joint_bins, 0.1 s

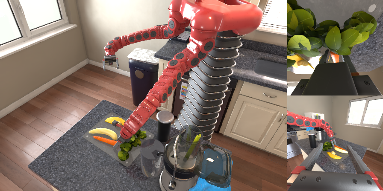R joints 70 25 -30 -2 72 -30 76, 637 -65 270, 10 99 -7, 99 -10 -3, 80. L joints 5 22 19 4 42 -27 98, 691 394 24, 38 -28 -88, 60 80 0, 38. Torso joints 822. Camera 730 1139 983, -20 -75 -63, -97 26 0

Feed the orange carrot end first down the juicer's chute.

128 128 128 128 128 128 128 255 128 128 128 128 128 128 128 95 128
